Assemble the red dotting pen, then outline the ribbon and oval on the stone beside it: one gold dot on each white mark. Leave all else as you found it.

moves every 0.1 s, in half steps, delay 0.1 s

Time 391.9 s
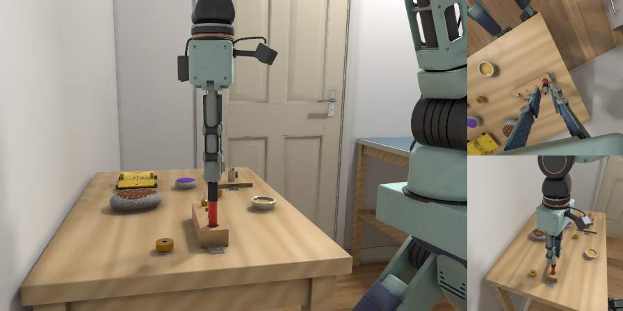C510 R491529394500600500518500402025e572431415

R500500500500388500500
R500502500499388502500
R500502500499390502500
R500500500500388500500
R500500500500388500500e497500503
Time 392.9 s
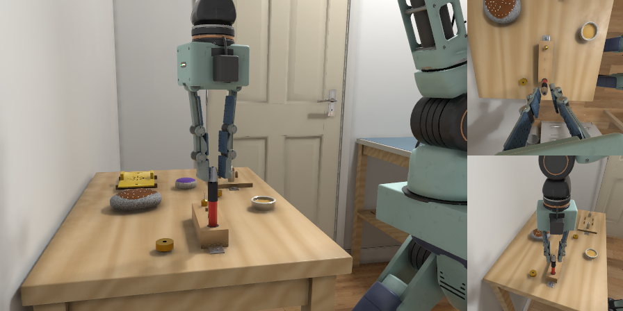C510 R491529394500600500582500558025e570431420

R500502500500396500500
R500502500500436500500
R500500500
hold
R499500502500500500500
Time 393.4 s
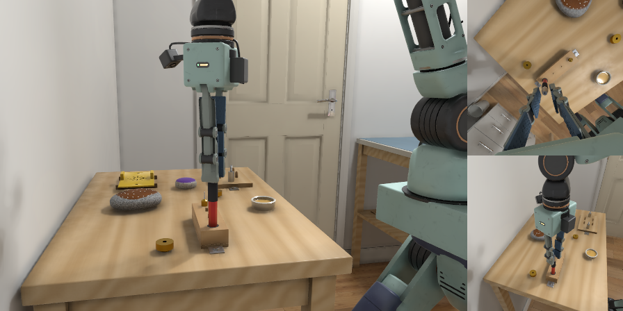C510 R491529393500600500524499597025e569431422

R500500500
R500500500500500500475
hold
hold
hold
hold
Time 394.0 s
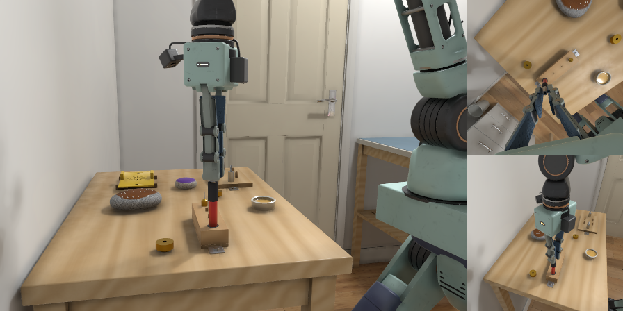C510 R491529393500600500524500597014e569431422

hold
R500500500500508500500
R500500500500548500500
R500500500500588500500
R500500500500606500500
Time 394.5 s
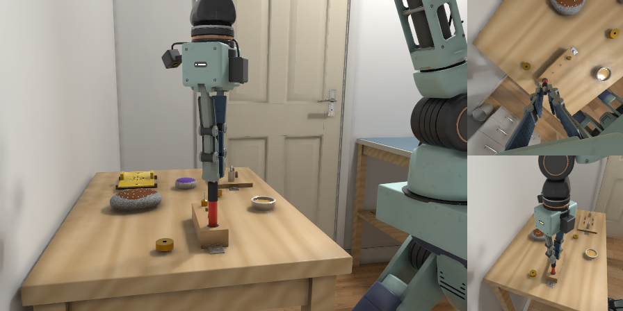C510 R491529393500600500547500588013e570431421

R499500502500610500500
R499500502500612500500
R501500503501612498500
R501500503503612499500
R501500503503612499500
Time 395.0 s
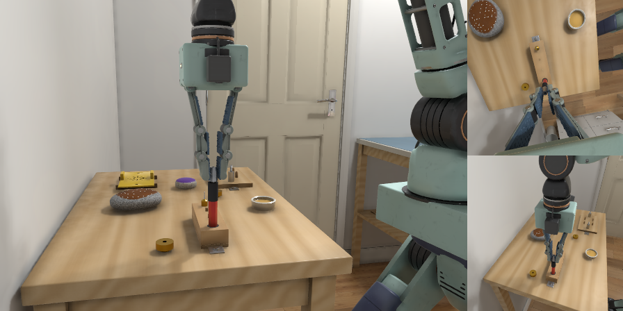C510 R491529393500600499600500503013e571431418

R502500501501610498500
R502500501501610498500
R502500501501612498500
R502500501501612498500
R500500500501612498500
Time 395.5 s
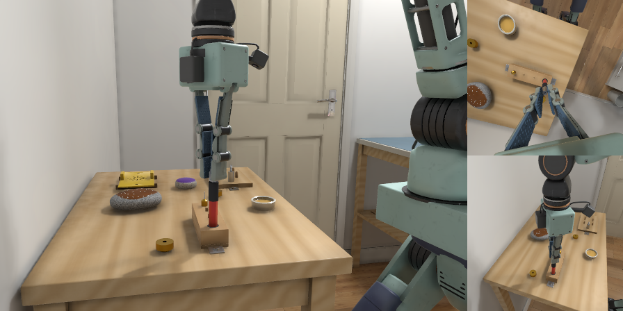C510 R491530394500600500553500415013e572431416

R500500500501612498500e504502480
R500500500500612500500
R500500500500610500500
R500500500501612498500
R500500500501612498500
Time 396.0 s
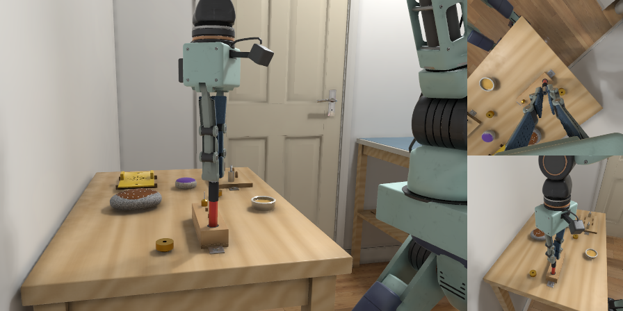C510 R491530394500600499452499412013e573432411

R500500500501612498500
R502500501501612498500
R502500501501612498500
R502500501501610498500
R500500500501610498500
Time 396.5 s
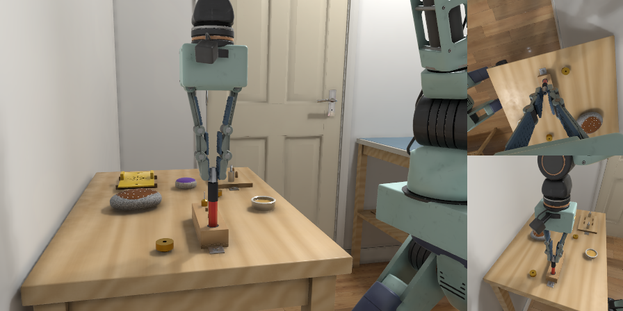C510 R491530394500600500400500499013e574432408

R500500500501604498500
R500500500500564500500
R500500500500522500500
hold
hold
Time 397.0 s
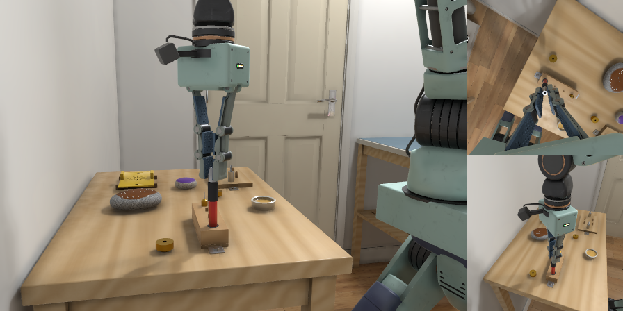C510 R491530394500600500417500556013e574433405

R500500500500500500512
hold
hold
hold
hold
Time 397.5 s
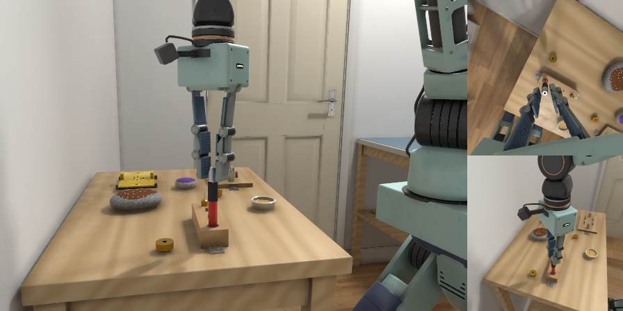C510 R491530394500600500417500556025e574433405

hold
R500500500500474500500
R500500500500430500500
R500500500500400500500
R500500500502388501500
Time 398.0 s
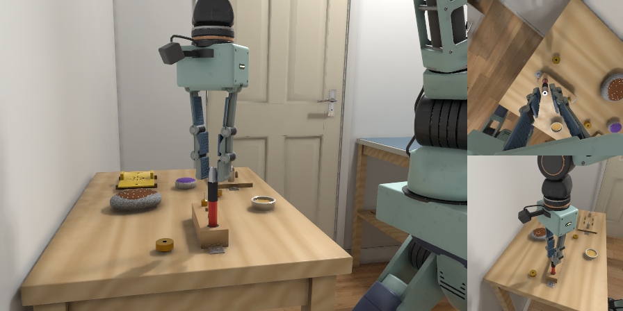C510 R491530394500600500403500524025e574432407

R500500500499388502500
R500498500499388502500
R500500500500390500500
R501500498500388500500
R500500500500390500500
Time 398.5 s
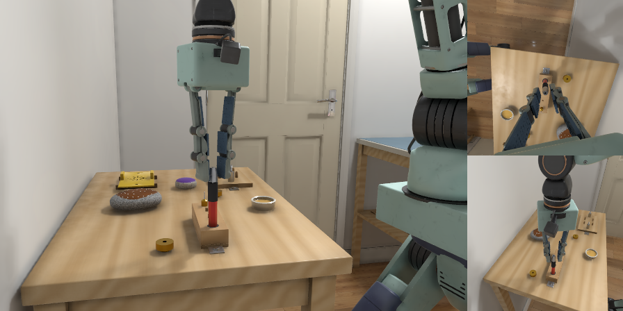C510 R491530394500600500431500428025e573431412

R500500500500388500500
R500500500500388500500
R500500500500388500500
R500500500499388502500
R500500500499388502500
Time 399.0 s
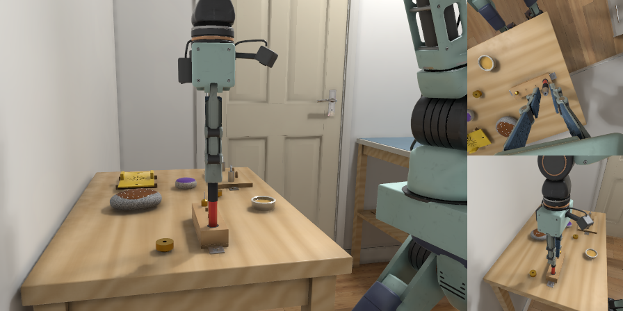C510 R491530394500600500518500402025e572431415

R502500501500388500500e499500504
R500500500500388500500
R499500497500388500500
R499500502500390500500
R500500500500390500500
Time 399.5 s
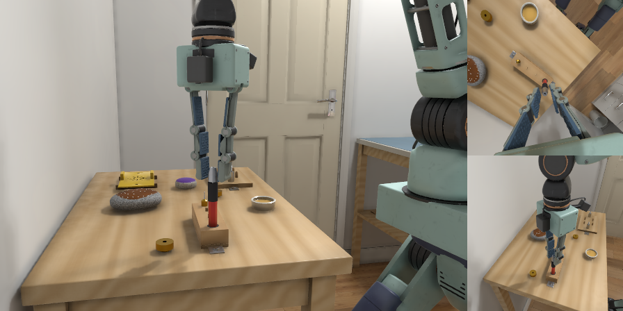C510 R491530393500600500595500468025e571431417

R500500500500386500500
R500500500500388500500
R500500500500388500500
R500500500499388502500
R500500500499388502500
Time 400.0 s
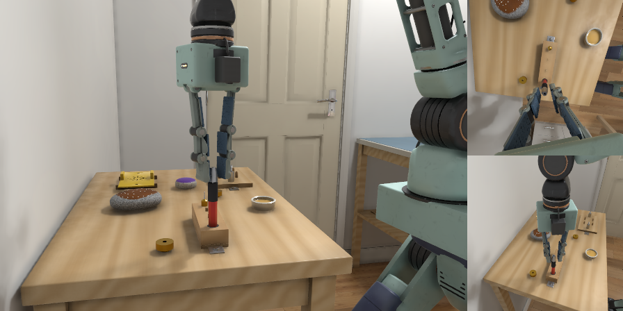C510 R491530394500600500568500574025e570431421

R502500501500414500500
R500500500500458500500
R500500500500490500500
hold
hold
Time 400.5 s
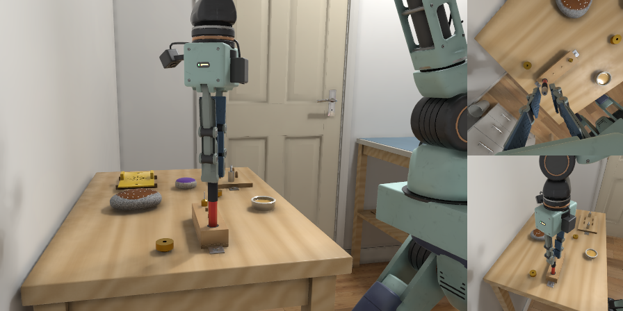C510 R491529394500600500524500597025e570431422

R500500500500500500475
hold
hold
hold
hold
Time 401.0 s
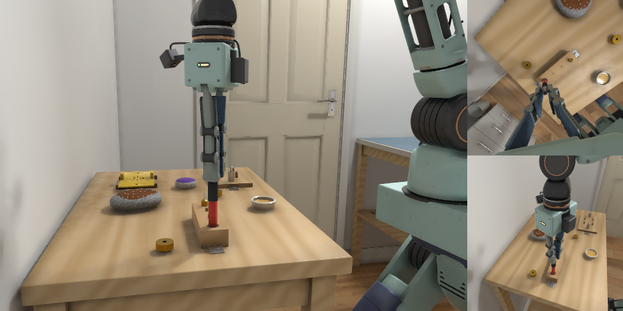C510 R491529394500600500523500597014e570431422

hold
R500500500500526500500
R500500500500570500500
R500500500500600500500
R500500500500610500500
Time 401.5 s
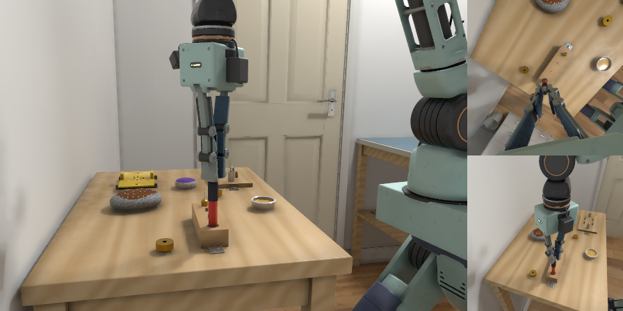C510 R491530394500600500564500577014e570431421

R500500500500612500500
R500500500500612500500
R499500502501610498500
R499500502501610498500
R499500502501610498500
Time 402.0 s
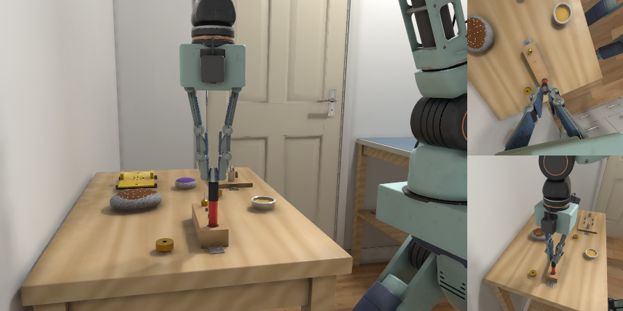C510 R491530394500600500599500483014e571431418

R502500501502612501500
R502500501502610501500
R500500500501610498500
R500500500501612498500e503504482
R500500500500612500500
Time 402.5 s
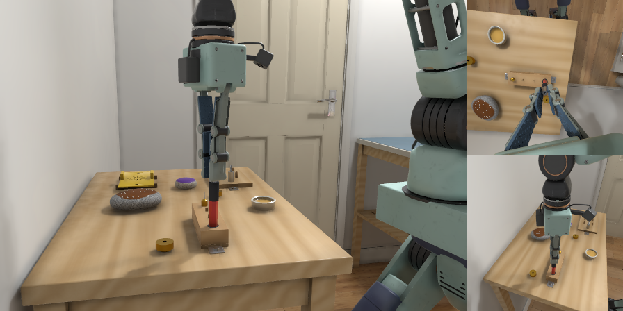C510 R491530394500600500534500406014e572431415

R500500500500612500500
R500500500501610498500
R500500500501610498500
R500500500500612500500
R502500501500612500500
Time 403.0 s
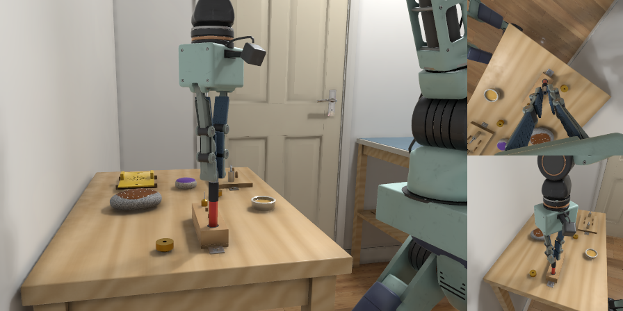C510 R491530393500600500435499424014e573432412

R500500500501612498500
R500500500501610498500
R500500500501612498500
R502500501501612498500e505504476
R502500501501612498500
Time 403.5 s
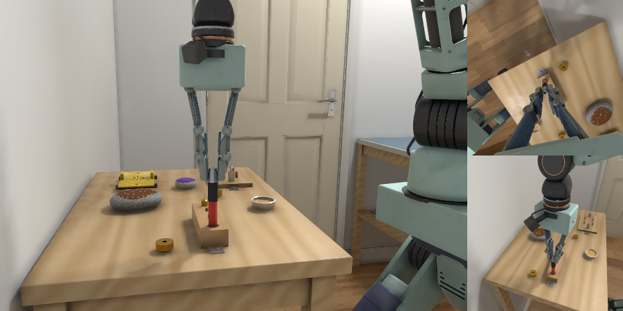C510 R491530394500600500400500510014e574432408

R500500500501586498500
R500500500500542500500
hold
hold
hold
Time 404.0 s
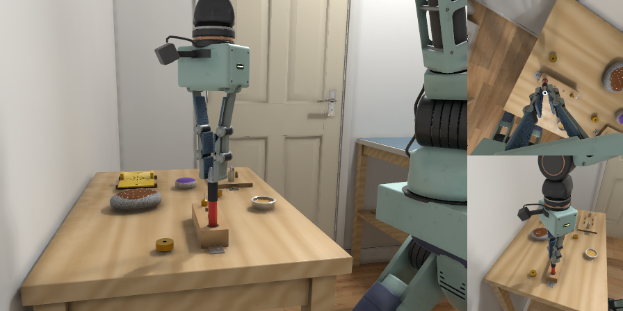C510 R491530394500600500417500556014e575433405

R500500500501500498511
hold
R500500500500500500500
hold
R500500500500474500500
R500500500500430500500
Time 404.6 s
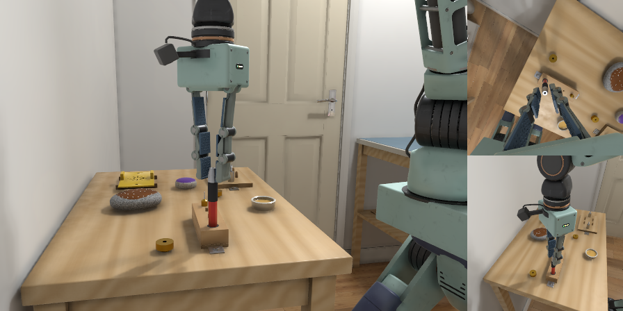C510 R491530394500600500416500554025e574433405

R500500500499400502500
R500500500499390502500
R500500500500386500500
R500500500500388500500
R500500500500390500500
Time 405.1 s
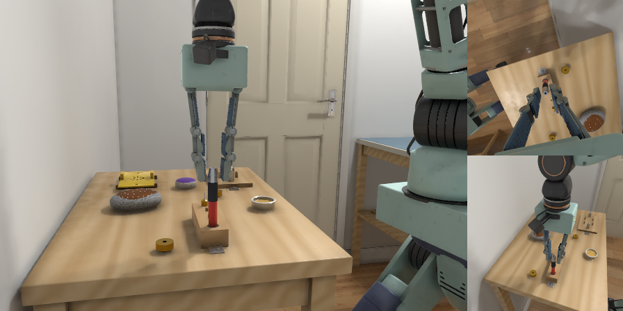C510 R491530394500600500404500472025e573432409

R500500500500388500500
R500500500500388500500
R500500500500390500500
R500500500499388502500
R500500500499388502500
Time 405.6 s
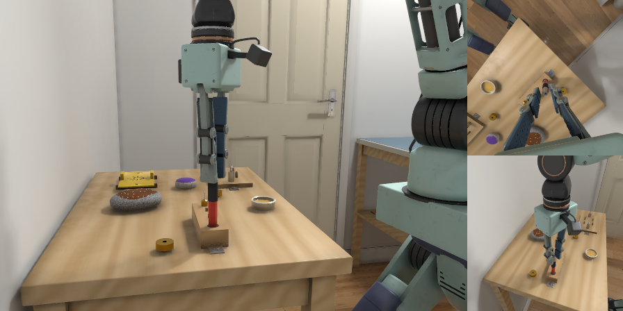C510 R491530394500600500477500403025e572432413

R502500501500388500500
R500500500500390500500
R500500500500388500500
R500500500500388500500
R500500500500388500500
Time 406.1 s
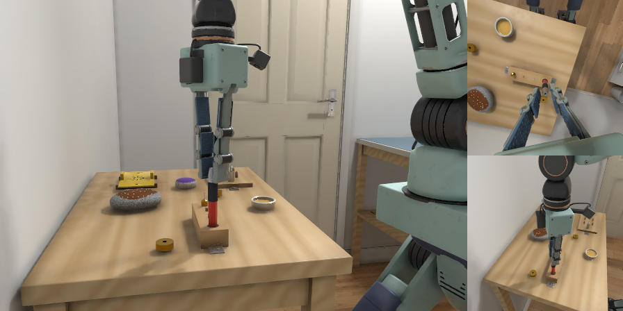C510 R491530394500600500580500440025e571431417

R500500500500388500500
R500500500500390500500
R500500500500388500500
R500500500499388502500
R500500500499388502500
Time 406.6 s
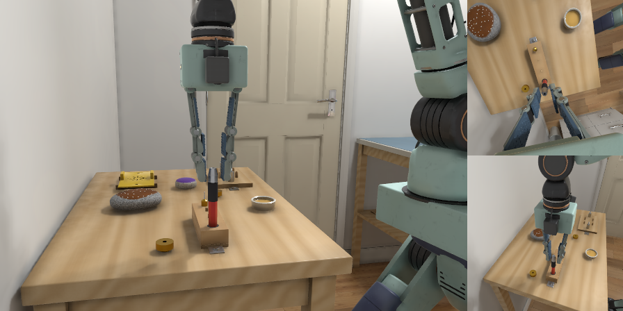C510 R491530394500600500595500530025e570431420

R500500500500390500500
R500500500500388500500e497500503
R500500500500414500500
R501500498500458500500
hold
